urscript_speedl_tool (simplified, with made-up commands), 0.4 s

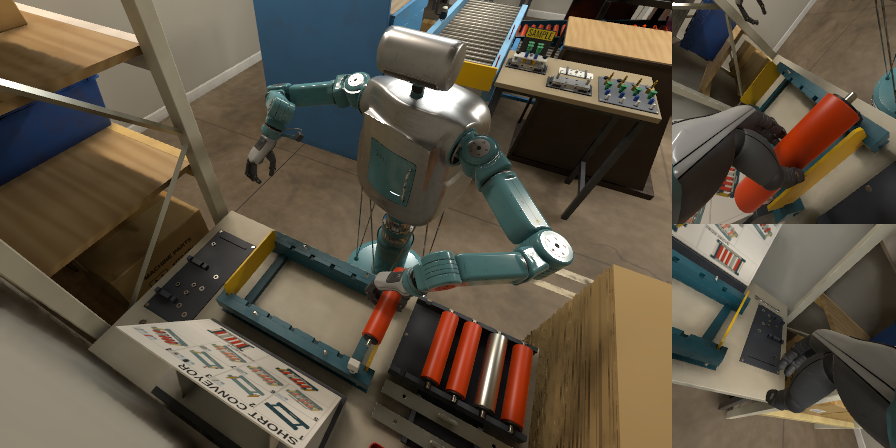R -229 707 815, 0 100 1, -77 1 -64, 34, tips 15 23 124, 21 71 125, 4 72 125. L 143 752 384, 6 99 -13, 87 -11 -47, 43, tips 15 -18 125, 22 -76 125, 4 -77 125. Base. Camera 941, 1 76 65, 100 -1 0

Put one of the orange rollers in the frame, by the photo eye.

right: speedl(in_tool([0.000, 0.000, 0.000, 0.00, 0.00, 0.00]), a=5)
right: rq_move(165)
right: set_thumb([0.000, 0.000, 0.000])
right: set_index([0.000, 0.000, 0.000])
right: set_middle([0.000, 0.000, 0.000])
left: speedl(in_tool([-0.027, -0.139, 0.130, 0.23, 0.00, -0.02]), a=5)
left: rq_move(180)
left: set_thumb([0.000, 0.000, 0.000])
left: set_index([0.000, 0.000, 0.000])
left: set_middle([0.000, 0.000, 0.000])
set_base([0.000, 0.000, 0.000])
